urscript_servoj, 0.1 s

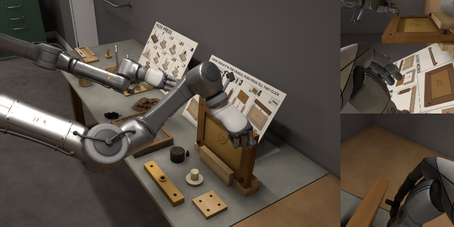R joints 48 39 -29 71 13 -100 109, 777 -482 209, 27 0 -96, 1 -100 0, 3, tips 17 37 122, 19 64 123, 7 49 68, -11 46 61. L joints 53 24 -64 64 11 7 -6, 831 -45 174, 83 -30 -46, 12 92 -37, 54, tips 13 -16 134, 25 -85 135, 6 -86 135, -11 -87 131. Torso joints 831. Base. Camera 212 -1024 791, 43 73 -53, 86 -51 0
servoj([0.8454, 0.6824, -0.4992, 1.2310, 0.2306, -1.7408, 1.9068]) # right
rq_move(248) # right
set_thumb([0.017, 0.037, 0.122]) # right
set_index([0.019, 0.064, 0.123]) # right
set_middle([0.007, 0.049, 0.068]) # right
set_ring([-0.011, 0.046, 0.061]) # right
servoj([0.9322, 0.4193, -1.1211, 1.1219, 0.1842, 0.1256, -0.1015]) # left
rq_move(123) # left
set_thumb([0.013, -0.016, 0.134]) # left
set_index([0.025, -0.085, 0.135]) # left
set_middle([0.006, -0.086, 0.135]) # left
set_ring([-0.011, -0.087, 0.131]) # left
set_torso([0.831])
set_base([0.000, 0.000, 0.0000])

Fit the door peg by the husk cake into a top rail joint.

servoj([0.8560, 0.6759, -0.5043, 1.2106, 0.2297, -1.7424, 1.9083]) # right
rq_move(255) # right
set_thumb([0.017, 0.040, 0.121]) # right
set_index([0.019, 0.061, 0.122]) # right
set_middle([0.007, 0.048, 0.071]) # right
set_ring([-0.011, 0.045, 0.063]) # right
servoj([0.9327, 0.4188, -1.1216, 1.1195, 0.1848, 0.1273, -0.1016]) # left
set_base([0.000, 0.000, 0.0002])
